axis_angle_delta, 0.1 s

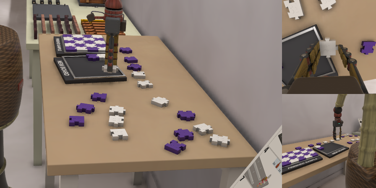R 536 -3 81, 0 -1 -100, 5 -100 1, 51. Base. Camera 667 -1633 659, 0 92 -39, 100 4 9

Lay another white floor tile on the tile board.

position: -4.0 5.9 0.0; rotation: 0.10 0.07 0.99 5.5; gripper: 4.7
base: 0.0 0.0 0.0
